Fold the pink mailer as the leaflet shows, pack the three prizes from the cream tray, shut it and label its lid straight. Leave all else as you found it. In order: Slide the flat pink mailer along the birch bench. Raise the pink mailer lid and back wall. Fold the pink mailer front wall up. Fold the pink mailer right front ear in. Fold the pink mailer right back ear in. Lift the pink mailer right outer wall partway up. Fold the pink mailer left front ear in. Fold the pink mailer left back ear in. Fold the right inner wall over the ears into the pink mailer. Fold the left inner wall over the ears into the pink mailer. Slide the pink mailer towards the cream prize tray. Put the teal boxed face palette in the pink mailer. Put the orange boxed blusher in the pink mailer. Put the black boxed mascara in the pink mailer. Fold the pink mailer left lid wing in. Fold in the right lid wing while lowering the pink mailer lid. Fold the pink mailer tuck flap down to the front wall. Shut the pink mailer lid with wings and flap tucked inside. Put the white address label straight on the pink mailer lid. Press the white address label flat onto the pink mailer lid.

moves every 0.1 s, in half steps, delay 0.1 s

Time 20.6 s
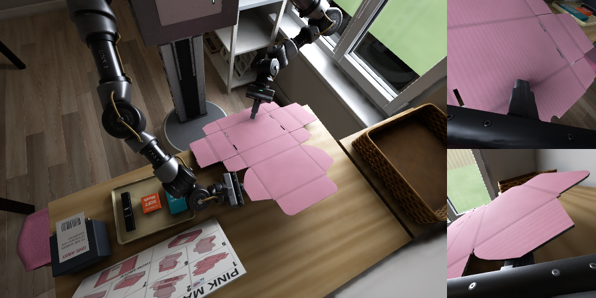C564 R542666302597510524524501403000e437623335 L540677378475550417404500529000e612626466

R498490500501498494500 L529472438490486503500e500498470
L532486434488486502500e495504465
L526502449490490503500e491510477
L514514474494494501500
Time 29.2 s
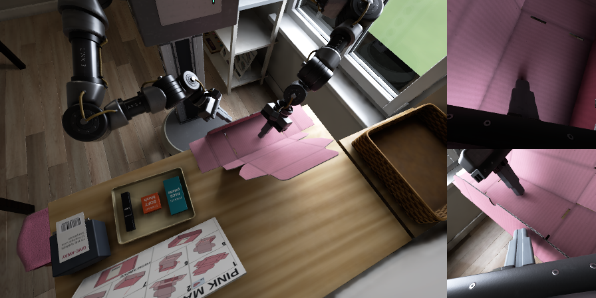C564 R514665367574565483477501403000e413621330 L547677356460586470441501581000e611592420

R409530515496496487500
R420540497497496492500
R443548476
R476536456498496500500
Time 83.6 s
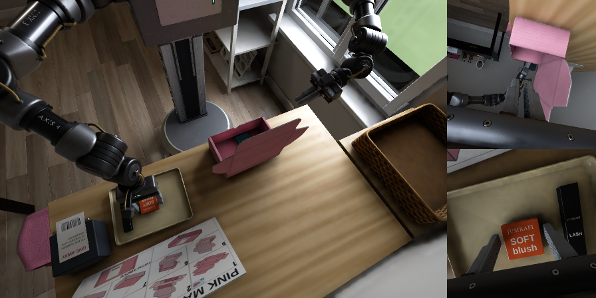C564 R447677285509597477407500464070e394574320 L573639370416538461543501410010e625590462

R500500502500500500497
hold
R500500500500500500497
hold
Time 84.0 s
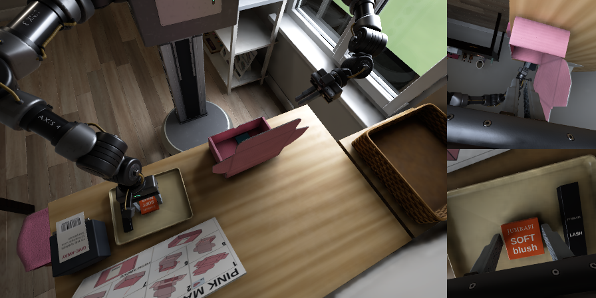C564 R447677285509597477407500464064e394574320 L573639370416538461543501410010e625590462

R500500500500500500497
hold
R498500500500500500497
hold
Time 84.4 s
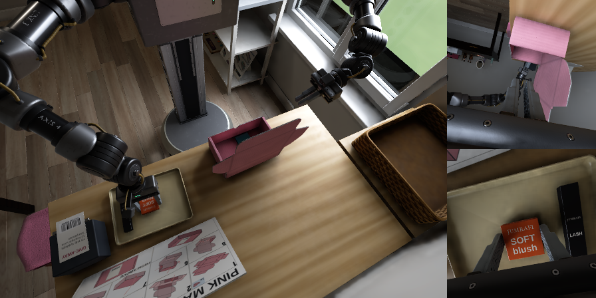C564 R447677285509597477407500464058e394574320 L573639370416538461543501410010e625590462

R500498500500500500497
hold
hold
R500500500
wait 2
R502472502
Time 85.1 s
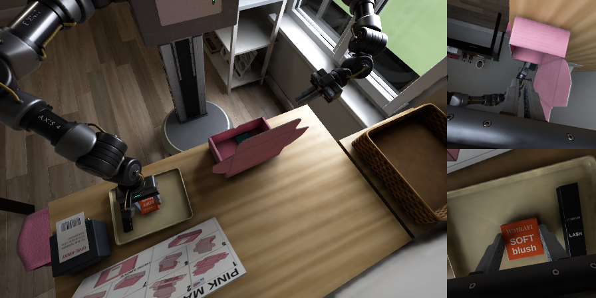C564 R447677285509597477407500464055e394574320 L573639370416538461543501410010e625590462

R509444509
R532438529500498500500
R557450553502496500500
R573462565502494502500e556474492
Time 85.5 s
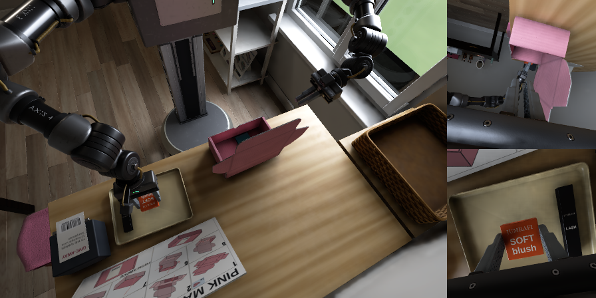C564 R449668288509597477407500464055e394569320 L573639370416538461543501410010e625590461

R581470568500494502500e568476492
R584474573500494500500e572476494
R582474574e577480497
R582472574500496500500e583482500
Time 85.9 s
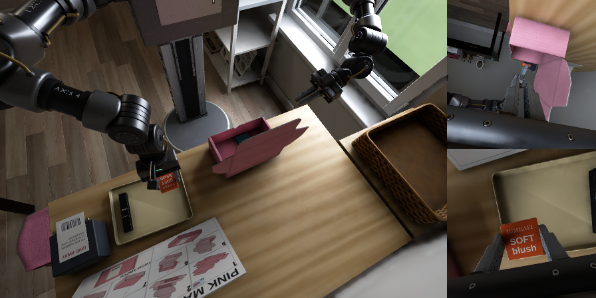C564 R466661302509597477408499460055e406564319 L573639370416538461543501410010e625590461

R583472573500494500500e588480505
R585478567e592484509
R592484564502496500500e597490514
R597492558e604494521
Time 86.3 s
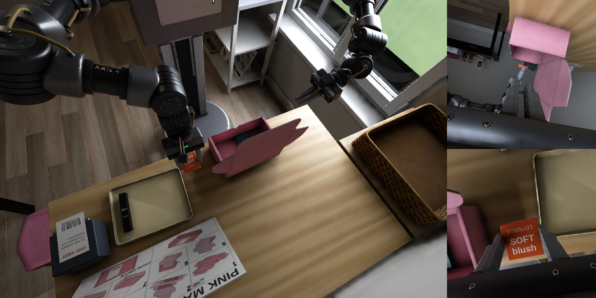C564 R483656317510597477410499457055e425560320 L573639370416538461543501410010e625590461

R599496555
R602498551
R602500551
R600504553
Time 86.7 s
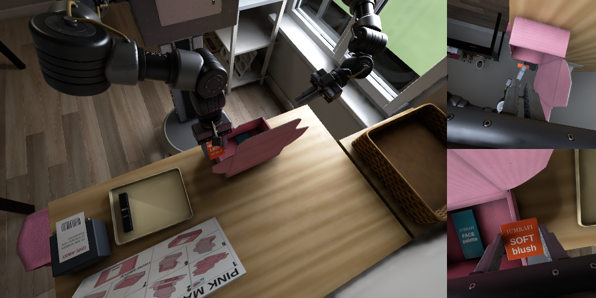C564 R504655329510597478410500456055e447560325 L573639370416538461543501410010e625590462

R600502553
R600502553
R594502550e586506559
R558502533
